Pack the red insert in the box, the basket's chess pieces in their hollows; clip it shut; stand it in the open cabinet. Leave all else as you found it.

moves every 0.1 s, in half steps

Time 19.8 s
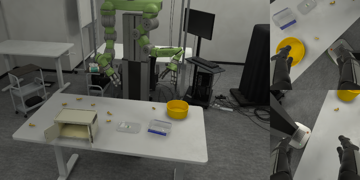C528 R463735735551586504519494402126t518426647i518574647m482574647r482426647e442696808 L570723716463589472443502582126t518574647i518426647m482426647r482574647e533676782

R499500503 L499498503t500499500i500501500m500501500r500499500
R481502493495500508500t500505500i500495500m500495500r500505500 L498496497500498500500t500496500i500504500m500504500r500496500
R452506481490500518500 L497492488498496501500t500490503i500515504m500515504r500485504
R419512466483500532500t500510500i500490500m500490500r500510500 L498488478496492500500t500498500i500502500m500502500r500498500
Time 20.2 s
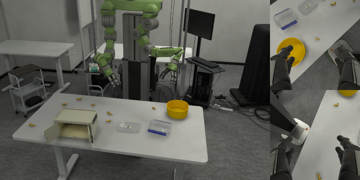C528 R458736733546589502519492402124t518430647i518570647m482570647r482430647e441696807 L569722715463589472442502582123t518570647i518431647m482431647r482569647e533676781

R394518456479500545500t500510500i500489500m500489500r500511500 L495484470494490502500t500495499i500504499m500504499r500496499
R379516452476500551500t500509500i500489500m500489500r500511500 L493482467494488502500t500493498i500506498m500506498r500494498
R373510453475500554500t500507500i500489500m500489500r500511500 L495480465494488502500t500491499i500509499m500509499r500491499
R369496458478498554500t500505500i500489500m500489500r500511500 L495480465494486502500t500491500i500510500m500510500r500490500
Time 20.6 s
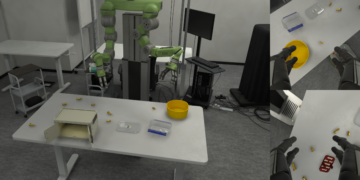C528 R431740722512598485524483405097t518442647i518555647m482555647r482445647e441696805 L568718707465587465435505576103t518560646i518441647m482441647r482559647e534676781

R368484463481496555500t500505500i500489500m500489500r500511500 L495480465494488502500t500492500i500511500m500511500r500489500
R368474468482496557500t500506500i500489500m500489500r500511500 L495480465494488502500t500493500i500511500m500511500r500489500
R369468470482496557500t500508500i500489500m500489500r500511500 L495480465494488502500t500494500i500511500m500511500r500489500
R373456472484496557500t500509500i500491500m500491500r500509500 L493480467492488503500t500494500i500511500m500511500r500489500
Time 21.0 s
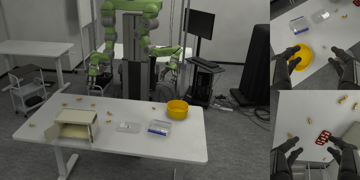C528 R403734715476593473534482408076t518450647i518542647m482542647r482458647e440696803 L567715699468585459429507570082t518551647i518453647m482453647r482547647e535676780

R377446479489496557500t500509500i500496500m500496500r500504500 L493482467492488503500t500493500i500510500m500510500r500490500
R379434482490494559500t500509500i500497500m500497500r500503500 L495482465492488503500t500492500i500505500m500505500r500495500
R382428485491494560500t500497500 L495480465494488502500t500491500i500504500m500504500r500496500
R386420489494494561500t500507499i500484497m500484497r500516497 L496480467494488502500t500501500i500505499m500505499r500495499
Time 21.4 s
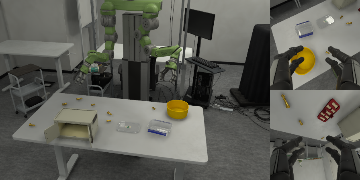C528 R378721711443575466543492410066t518456647i518538647m482538647r482462647e438696801 L566711691470583453423508563065t518542647i518461647m482461647r482539647e536677779

R396410493499492562500t500503500i500499500m500499500r500501500 L496480467492488503500t500491500i500519497m500519497r500481497
R402400496502492563500t500504500i500502500m500502500r500498500 L496480467492488503500t500497500i500501500m500501500r500499500
R408396497502492563500t500501500 L495480465492488503500t500491499i500508499m500508499r500492499
R415390497503490564500t500501500 L495480465492488503500t500499500i500491501m500491501r500509501
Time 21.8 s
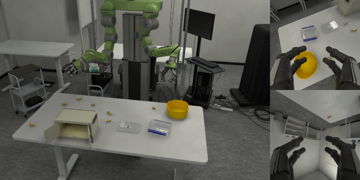C528 R357700709420546463548513413060t518461647i518537647m482537647r482463647e437696799 L565707684473580446418510556051t518536646i518469646m482469646r482531646e537677777

R428384499507490567500 L496482467493488504500t500501500
R440378498514490570500 L495482465493488504500
R447374498516490570500 L495482465493488504500
R459370495520490573500 L493480467492488503500
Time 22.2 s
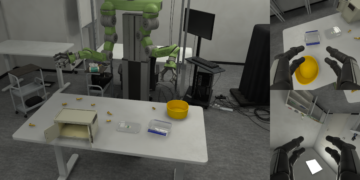C528 R345674708409509459541543419060t518462647i518538647m482538647r482462647e435696798 L564703676475577441413510548060t518538647i518463646m482463646r482537646e539677775

R472370494524488575500 L496480467492488503500
R486376490530488576500 L495480465492488503500
R498388485534488576500 L495480465493490504500
R509402480537490573500 L493480467493490504500
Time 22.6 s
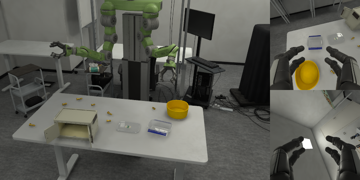C528 R342650705418474450516575435060t518462647i518538647m482538647r482462647e433696796 L563700668478573436409509541060t518538647i518463646m482463646r482537646e540677773

R515414476541490571500 L496482467492488505500
R522432472544490569500 L496480467490488504500
R525452472549490566500e494488502 L496480467490490504500e505508485
R525472472551492562500 L495480465493490504500
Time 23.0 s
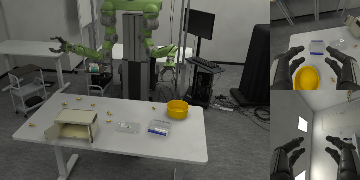C528 R347638698436459434482590461060t518462647i518538647m482538647r482462647e430693796 L562696661481569430406509534060t518538647i518463646m482463646r482537646e540677770

R523484473555492564500 L495482465493490504500
R522496474561492566500e505390523 L496482467493490504500e502498492
R522514474569492567500 L497482469492490505500e501504487
R514542474581492564500 L496480467492488505500
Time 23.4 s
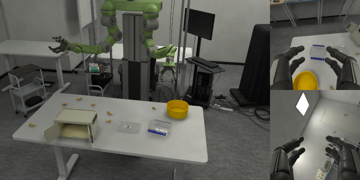C528 R351638692455466417445584496060t518462647i518538647m482538647r482462647e431677799 L561692654484565426404507526060t518538647i518463646m482463646r482537646e541678767

R501564483579494554500e492448505 L494478464492488505500
R488576500572496542500e488492500 L493486467492490505500e501502490
R477582512572498539500e486502500 L493480467492490505500
R468586528574500538500e485500498 L493480467492490505500e500494493
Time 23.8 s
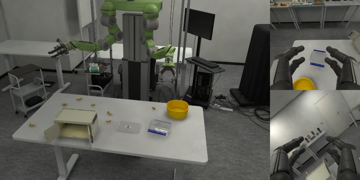C528 R348655692463499407423556530060t518462647i518538647m482538647r482462647e429672800 L560689646488560421402504519060t518538647i518463646m482463646r482537646e542678763

R463590543576500534500 L495480465492490505500e502498480
R458590560576502530500 L495480465492492505500
R455588574574504524500 L497478466492490505500
R455582578568504518500 L497484469492490505500
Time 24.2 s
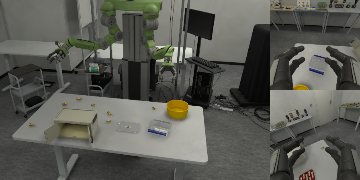C528 R339675705458538418416517551060t518462647i518538647m482538647r482462647e427669801 L559685638491556417401501512060t518538647i518463646m482463646r482537646e542677759

R462566571558504513500 L496486474493492504500
R475544549539504509500 L498490485
R489518524 L498494494497498499500
R497504507506502501500
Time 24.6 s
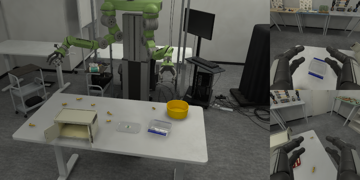C528 R334683713454553429416500555060t518462647i518538647m482538647r482462647e425667801 L558683635493553416400500509060t518538647i518463646m482463646r482537646e543677757

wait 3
R501498502
L499498503
R502498503 L500498504
hold
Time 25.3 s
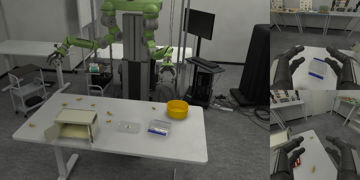C528 R334683713453553429416500555060t518462647i518538647m482538647r482462647e425667800 L558683635493553416400500509060t518538647i518463646m482463646r482537646e542677757

hold
hold
R501498502 B500500501
B504504507
B512511519
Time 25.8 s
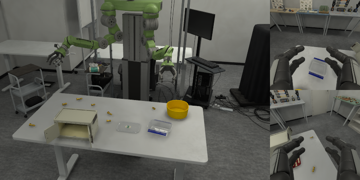C528 R335683712454553429416500554060t518462647i518538647m482538647r482462647e426667800 L560683635493553416400501508060t518538647i518463646m482463646r482537646e543677757

B521519534
L509506492501500502500 B528527548
B534534560
B540540569
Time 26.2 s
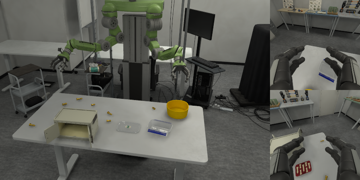C528 R355683680463553423410500543060t518462647i518538647m482538647r482462647e435667778 L587682632504553415400500496060t518538647i518463646m482463646r482537646e556677750

L505504497 B543543575
B544545579
B544545579
B543544576
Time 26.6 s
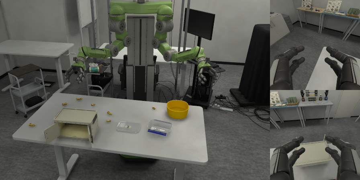C528 R400683629481553418403500523060t518462647i518538647m482538647r482462647e456667743 L638683633522553418403500474060t518538647i518463646m482463646r482537646e581677743

B540541571
B535535563
B529529552
B523521539
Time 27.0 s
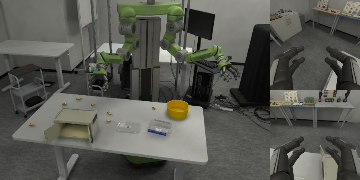C528 R446683597495553415400499505060t518462647i518538647m482538647r482462647e479667719 L679684643536553424410500457060t518538647i518463646m482463646r482537646e602677741

B515513524
B506505510
hold
hold
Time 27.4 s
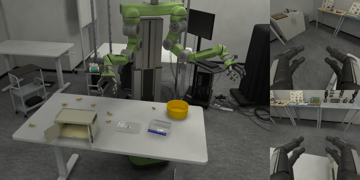C528 R458683590499553415400500501060t518462647i518538647m482538647r482462647e486667714 L688684647539553425412500453060t518538647i518463646m482463646r482537646e607677741

hold
hold
hold
hold
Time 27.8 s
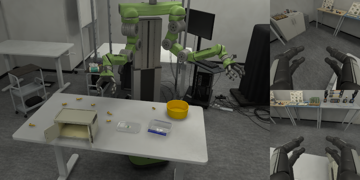C528 R456683591499553415400500501060t518462647i518538647m482538647r482462647e485667714 L687683647540553425412500453060t518538647i518463646m482463646r482537646e607677741

hold
hold
hold
R494500506t500501500i500499500m500499500r500501500
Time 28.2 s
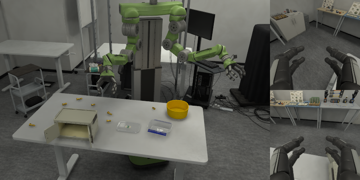C528 R457683591499553415400500501060t518462647i518538647m482538647r482462647e485667714 L687683647540553425412500453060t518538647i518463646m482463646r482537646e607677741

R486512516504506495500e499512503 Le502498499
R473528529511514491500t500508498i500489498m500489498r500511498
R457542544515524486500t500502500i500498500m500498500r500502500
R445550554518528484500t500506500i500494500m500494500r500506500
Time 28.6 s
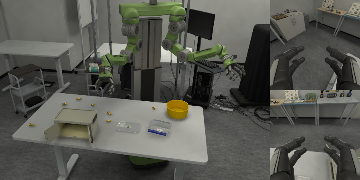C528 R451688596495558419401505510049t518467646i518532646m482532646r482468646e485669716 L687683647540553425412500453060t518538647i518463646m482463646r482537646e607677741

R440556562519530481500t500509501i500492501m500492501r500508501
R438556563520530483500t500512500i500489500m500489500r500511500
R438556563518532484500t500512500i500488500m500488500r500512500
R439556560516534485500t500508498i500489497m500489497r500511497
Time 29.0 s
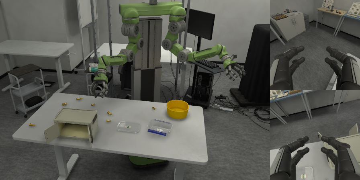C528 R439700609487569429406515532030t518478647i518523646m482523646r482477646e485668719 L687683647540553425412500453060t518538647i518463646m482463646r482537646e607677741

R440556562517534486500t500517494i500476491m500476491r500524491
R439556565516534488500t500501500i500498500m500498500r500502500
R440556566516536488500t500506498i500492498m500492498r500508498
R441556568516536488500t500493504i500510505m500510505r500490505
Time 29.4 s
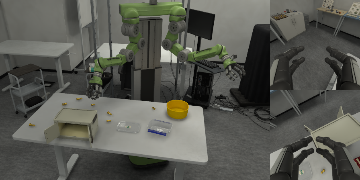C528 R426712622479578441419519555010t518486645i518512644m482512644r482488644e485669721 L687683647540553425412500453060t518538647i518463646m482463646r482537646e607677741

R443556570515536490500t500496502
R442558573515536493500
R445558573513538494500
R446556575512538492500
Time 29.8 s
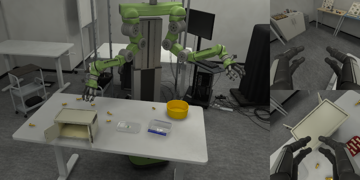C528 R414724636471585456437518576019t518482646i518518646m482518646r482482646e484670722 L687683647540553425412500453060t518538647i518463646m482463646r482537646e607677741

R450556577513538494500
R452556578512538497500
R452558578511538498500
R453558580511540498500
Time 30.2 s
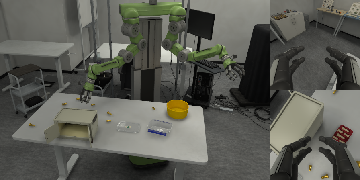C528 R404736652465589471460513591020t518482647i518518647m482518647r482482647e482672722 L687683647540553425412500453060t518538647i518463646m482463646r482537646e607677741

R453556580512540500500
R456556580510540501500
R455556578509538504500
R455558578509538506500
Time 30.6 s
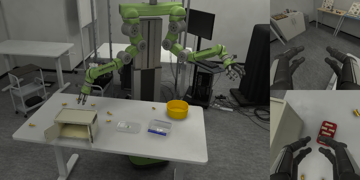C528 R394748669459591488486507599020t518482647i518518647m482518647r482482647e479675722 L687683647540553425412500453060t518538647i518463646m482463646r482537646e607677741

R454558577509540506500
R457556575509538506500
R461548565507532507500
R470538550506526506500
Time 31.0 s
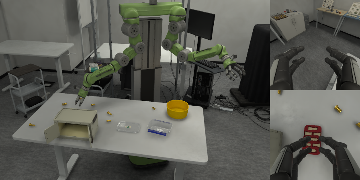C528 R385760684455589504512501599020t518482647i518518647m482518647r482482647e475678721 L687683647539553425412500453060t518538647i518463646m482463646r482537646e607676741

R483520530
R493506512501506502500
hold
hold
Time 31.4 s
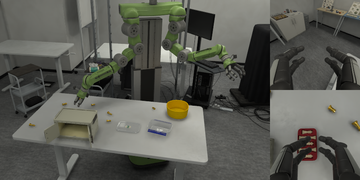C528 R383763688454589509519500598020t518482647i518518647m482518647r482482647e473679720 L687683647540553425412500453060t518538647i518463646m482463646r482537646e607677741

hold
hold
R492524503
R485550502
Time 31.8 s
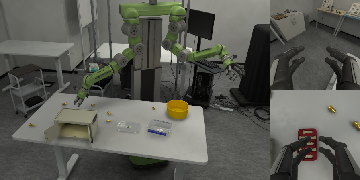C528 R383764688454588509519500598020t518482647i518518647m482518647r482482647e472680720 L687683647540553425412500453060t518538647i518463646m482463646r482537646e607676741

R480556506
R480544506
R487524506
R497508502
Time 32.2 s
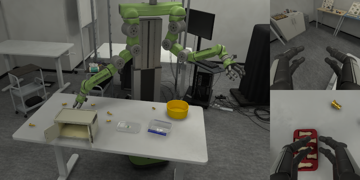C528 R379773688454589509519500598020t518482647i518518647m482518647r482482647e467682717 L687683647540553425412500453060t518538647i518463646m482463646r482537646e607677741

hold
Rt500503500i500497500m500497500r500503500
Rt500505500i500495500m500495500r500505500
Rt500505500
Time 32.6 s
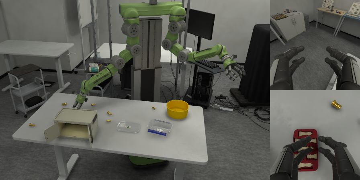C528 R379773688454588509519500598016t518484647i518516647m482516647r482484647e467682717 L687683647540553425412500453060t518538647i518463646m482463646r482537646e607677741

Rt500505500i500495500m500495500r500505500
Rt500505500i500495500m500495500r500505500
Rt500505500i500495500m500495500r500505500
Rt500505500i500495500m500495500r500505500
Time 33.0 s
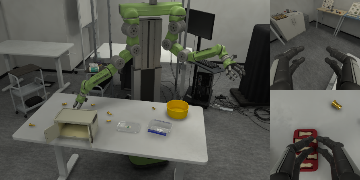C528 R379773688454588509519500598005t518490647i518511647m482511647r482489647e467682717 L687683647540553425412500453060t518538647i518463646m482463646r482537646e607677741

Rt500505500i500495500m500495500r500505500
Rt500501500i500499500m500499500r500501500
Rt500503498i500494497m500494497r500506497
Rt500507495i500488493m500487493r500513493
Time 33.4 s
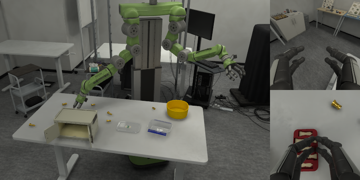C528 R379773688454588509519500598000t518494646i518507646m482508647r482492647e467682717 L687683647540553425412500453060t518538647i518463646m482463646r482537646e607677741

Rt500512493i500481489m500481489r500519489
R499498503t500505497i500491496m500490495r500510495
R499496503t500501500i500498500m500497499r500503499
R499484503t500500499i500499500
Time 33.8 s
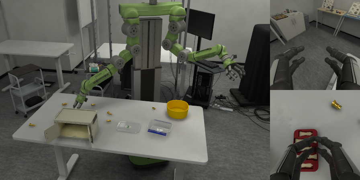C528 R379773688454588509519500598000t518494646i518506646m482507646r482492646e467682717 L687683647540553425412500453060t518538647i518463646m482463646r482537646e607677741

R501468502t500500499
R500450500t500501499
R499436498i500498499
R494414494500498500500r500505498
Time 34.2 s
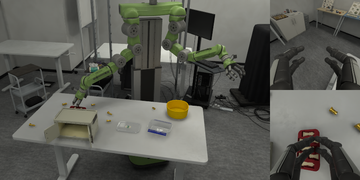C528 R379763688454588509519500598000t518493645i518506646m482508646r482491647e469680719 L687683647540553425412500453060t518538647i518463646m482463646r482537646e607677741

R489396490
R487386487500496500500i500498499
R487386487500496500500t500503500i500497499
R489386486500496500500
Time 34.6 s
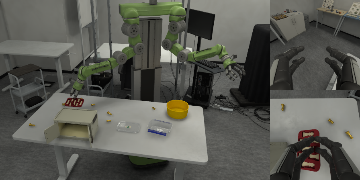C528 R376740685453588507516500599000t518493646i518506646m482508646r482491647e471673720 L687683647540553425412500453060t518538647i518463646m482463646r482537646e607677741

R491386482
R498390471500496500500e491476487
R507396455502492499500
R521416439502476499500
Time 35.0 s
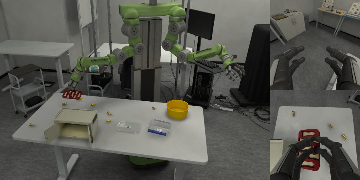C528 R377721679453588506513500599000t518494646i518507646m482508646r482491647e470668718 L687683647540553425412500453060t518538647i518463646m482463646r482537646e607677741

R533434425499460498500
R546464416499452498500
R552480410500450500500
R556492405500450500500
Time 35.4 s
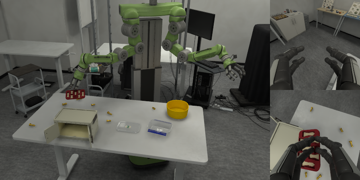C528 R386712659454588490478499597000t518494646i518507646m482508646r482491647e473665716 L687683647540553425412500453060t518538647i518463646m482463646r482537646e607677741

R556496402499452498500
R557498404499452498500
R558498406499452498500
R563500410499452498500
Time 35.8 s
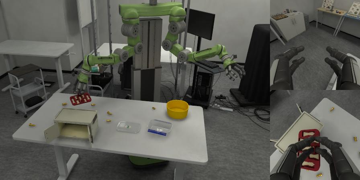C528 R399712639460588476447499585000t518494646i518507646m482508646r482491647e474665712 L687683647540553425412500453060t518538647i518463646m482463646r482537646e607677741

R571500414497452499500
R580500421497452499500
R585498429500456500500
R592498439500458500500
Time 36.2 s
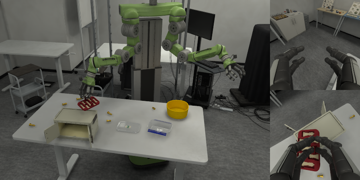C528 R413712624468588465425499566000t518494646i518507646m482508646r482491647e477666709 L687683647540553425412500453060t518538647i518463646m482463646r482537646e607677741

R597498448499460498500
R602500456499462498500
R606500461499462498500
R607498463499462498500
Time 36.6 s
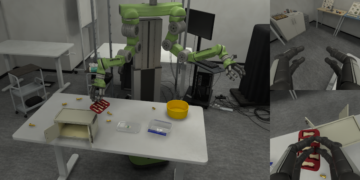C528 R437712613480588458408499540000t518494646i518507646m482508646r482491647e481666709 L687683647540553425412500453060t518538647i518463646m482463646r482537646e607677741

R605498464499462498500
R605500464499462498500
R605500464499464498500
R607500463499464498500
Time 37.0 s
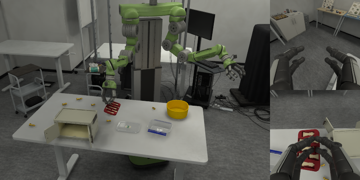C528 R459712605492588454401499515000t518494646i518507646m482508646r482491647e485666708 L687683647540553425412500453060t518538647i518463646m482463646r482537646e607677741

R606498466499462498500
R608498472501460497500
R609498478502460499500
R611498488500458500500
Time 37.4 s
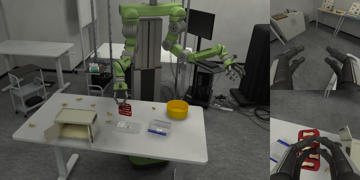C528 R482712599505589454401499487000t518494646i518507646m482508646r482491647e489666704 L687683647540553425412500453060t518538647i518463646m482463646r482537646e607677741

R612500500499454498500
R610498513499452498500
R608498524501450497500
R606498532501450497500
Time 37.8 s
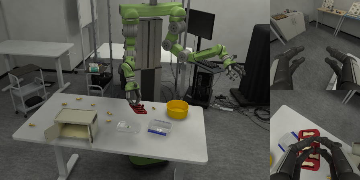C528 R502712601518589457409499459000t518494646i518507646m482508646r482491647e493666705 L687683647540553425412500453060t518538647i518463646m482463646r482537646e607677741

R605500538501450497500
R604498540499450498500
R604500540501450497500
R603506539502448499500
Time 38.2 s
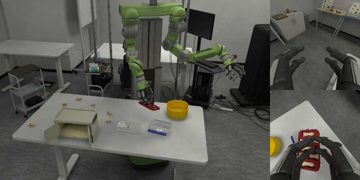C528 R527712610533589468432499427000t518494646i518507646m482508646r482491647e496666706 L687683647540553425412500453060t518538647i518463646m482463646r482537646e607677741

R599518536502448499500
R587540532502454499500
R573560525501462497500
R553584516499476498500
